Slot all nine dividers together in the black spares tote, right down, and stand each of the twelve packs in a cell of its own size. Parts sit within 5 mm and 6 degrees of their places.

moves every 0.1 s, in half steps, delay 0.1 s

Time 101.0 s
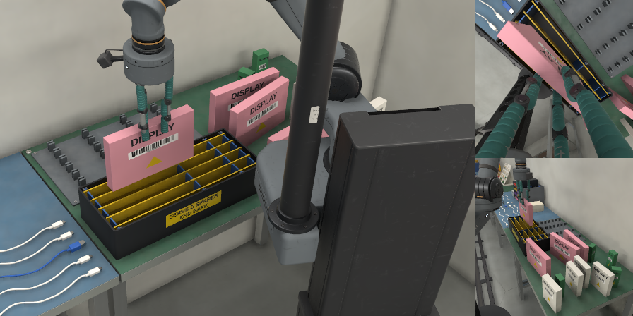C540 R468742555501600500440501580038e519640554

R482520487
R494512497500502502500
hold
R502498500
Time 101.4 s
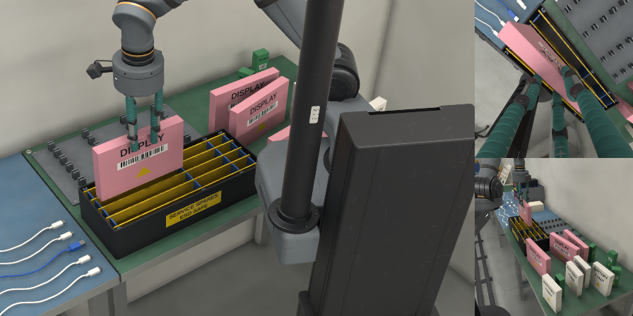C540 R465745554500600500441500581038e516642553

hold
hold
R500504500
R500510502500498500500
R500518502
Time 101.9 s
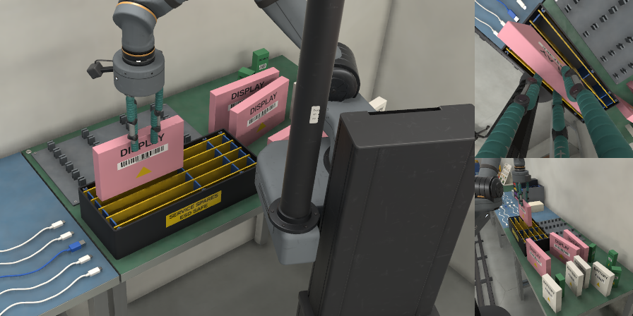C540 R465746554500600500441500580038e516642553

R500526500
R500544498
R500560500
R500568500
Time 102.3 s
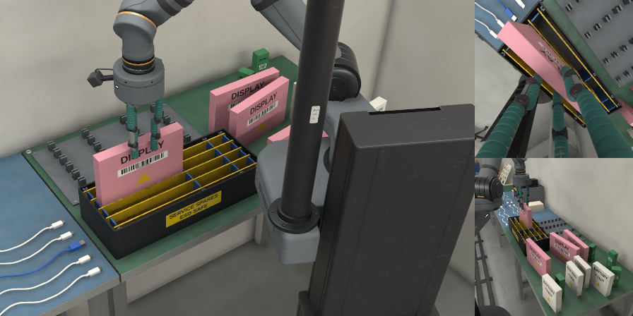C540 R466754554500600500440500580038e512646553

R500566500
R502552500
R502534500
R500514500
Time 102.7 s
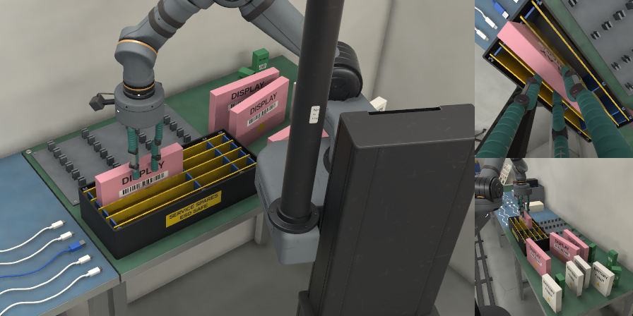C540 R466767554500600500440500580038e507652553

hold
hold
hold
R500500500500500500510
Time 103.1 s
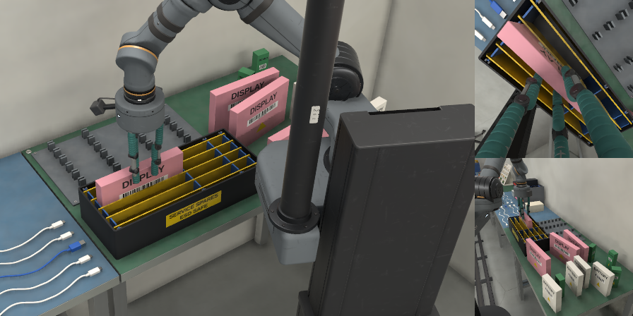C540 R466768554500600500440500580038e507652553

hold
hold
hold
hold
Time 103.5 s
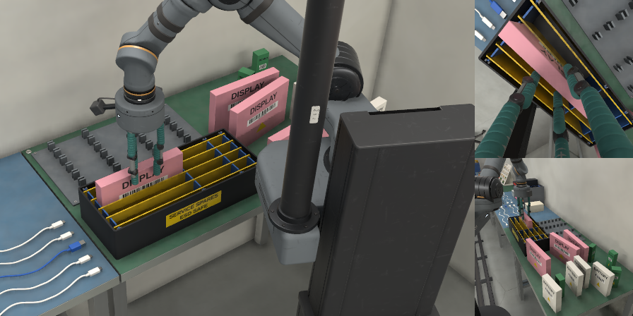C540 R465768554500600500440500580048e507652553

hold
R500480500
R503460505
R518458526
R535468551500500498503
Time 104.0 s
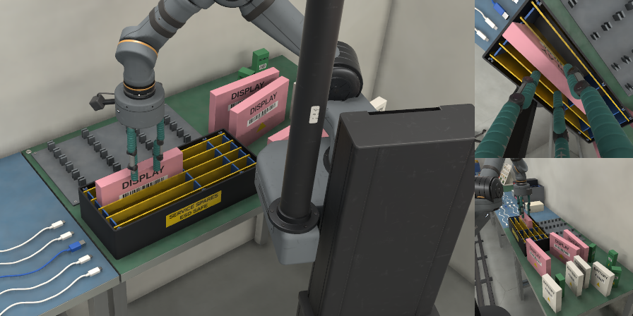C540 R466762555500600500440500580048e511648554

R551480577
R560490592
R565496599
R565498597500500500500
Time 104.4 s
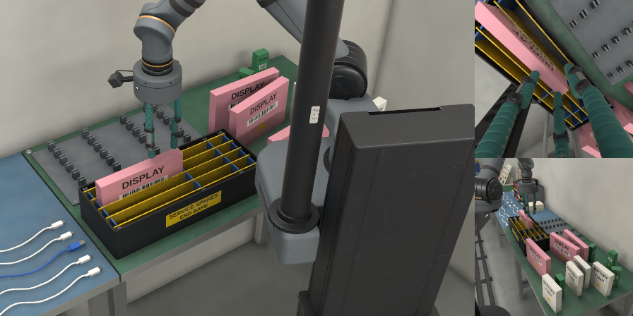C540 R477759572500600500440500580052e521645565

R565500597
R565500599
R565500599
R565500599
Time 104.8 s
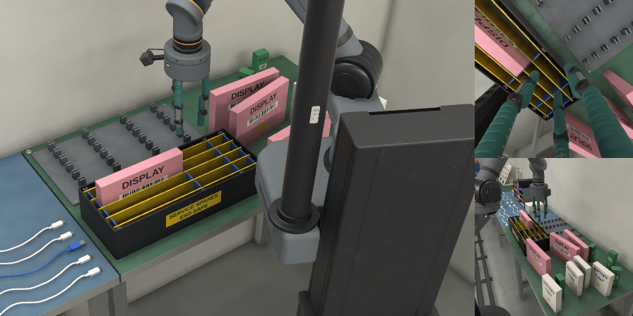C540 R492758593500600499440501580052e531644576

R565500599
R565500599
R565500599
R565500597
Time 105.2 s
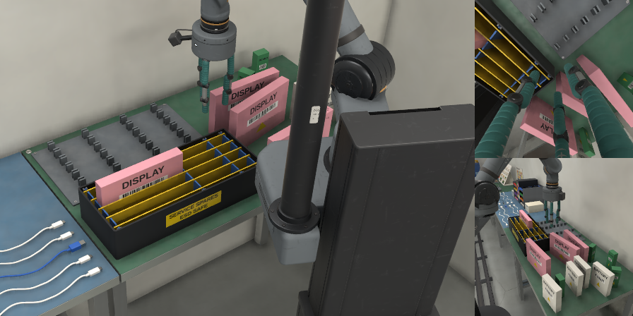C540 R506758614500600499440501580052e541646587

R566502595
R562504593
R552508581
R543510565
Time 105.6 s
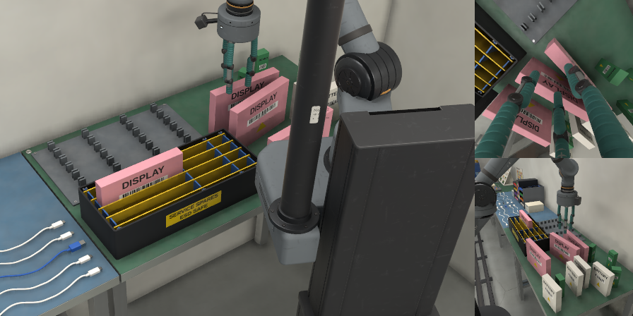C540 R520759634500600499440501580052e548651598

R529510544
R517510528
R508506514
R501502504
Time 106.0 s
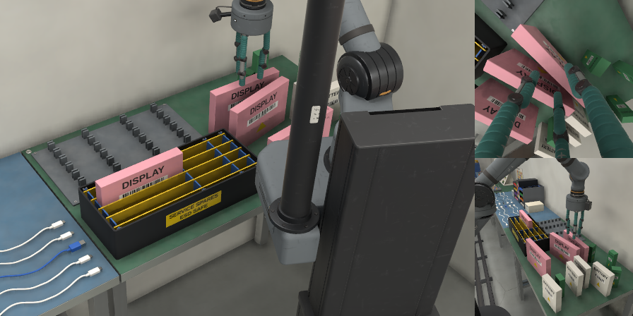C540 R525761643500600499440501580051e550654602

hold
hold
hold
R498518500
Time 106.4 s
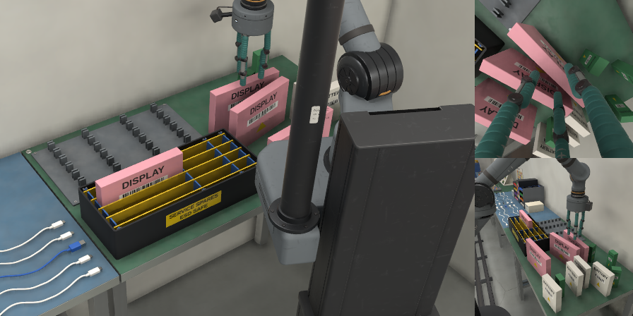C540 R525761643500600500440501580052e550653602

R498536500
R500540500
R500530500
R500516500
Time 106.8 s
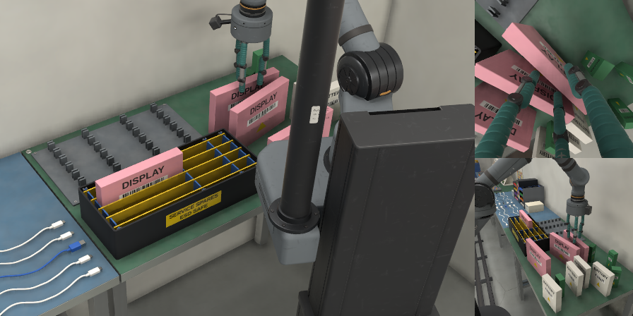C540 R525768643500600499440501580052e548657605

R500504500
hold
R500500500500500500476
hold
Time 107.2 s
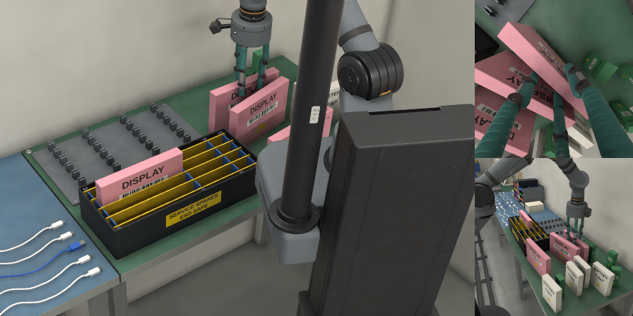C540 R525769643500600500440501580051e548657605

hold
hold
hold
hold
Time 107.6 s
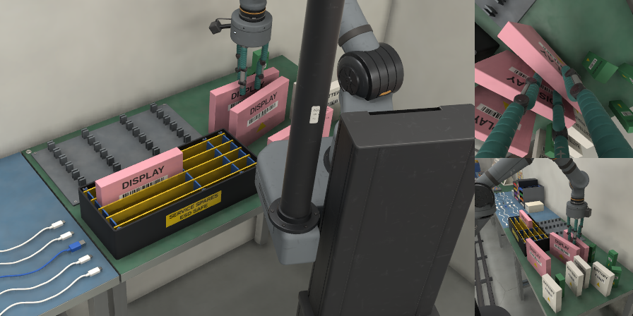C540 R525769643500600499440501580039e548658605

hold
hold
R500474500
R500444500
